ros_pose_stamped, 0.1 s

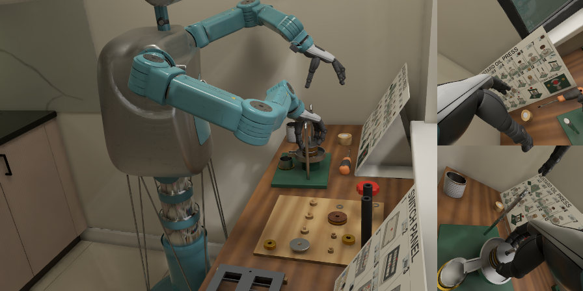R 472 13 108, 0 0 -100, 85 52 0, 45, tips 15 16 124, 24 76 125, 6 77 125. L 543 166 262, 0 0 -100, -100 -8 0, 96, tips 15 12 123, 24 -105 124, 6 -106 125. Base. Camera 380 -1303 680, -14 91 -39, 99 10 -12
right_pose: {position: {x: 0.4720, y: 0.0129, z: 0.1075}, orientation: {x: -0.490, y: -0.872, z: -0.001, w: 0.000}}
right_gripper: {position: 0.0454}
right_thumb: {thumb_x: 0.0149, thumb_y: 0.0162, thumb_z: 0.1243}
right_index: {index_x: 0.0240, index_y: 0.0764, index_z: 0.1254}
right_middle: {middle_x: 0.0063, middle_y: 0.0769, middle_z: 0.1252}
left_pose: {position: {x: 0.5430, y: 0.1656, z: 0.2623}, orientation: {x: 0.734, y: -0.679, z: 0.001, w: 0.000}}
left_gripper: {position: 0.0960}
left_thumb: {thumb_x: 0.0152, thumb_y: 0.0120, thumb_z: 0.1231}
left_index: {index_x: 0.0239, index_y: -0.1054, index_z: 0.1244}
left_middle: {middle_x: 0.0060, middle_y: -0.1062, middle_z: 0.1253}
base: {forward: 0.0000, left: 0.0000, turn_left: 0.000}

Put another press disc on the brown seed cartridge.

right_pose: {position: {x: 0.4720, y: 0.0129, z: 0.1228}, orientation: {x: -0.490, y: -0.872, z: -0.001, w: 0.000}}
right_gripper: {position: 0.0480}
right_thumb: {thumb_x: 0.0149, thumb_y: 0.0147, thumb_z: 0.1243}
right_index: {index_x: 0.0240, index_y: 0.0789, index_z: 0.1254}
right_middle: {middle_x: 0.0063, middle_y: 0.0794, middle_z: 0.1252}
base: {forward: -0.0002, left: -0.0002, turn_left: 0.000}
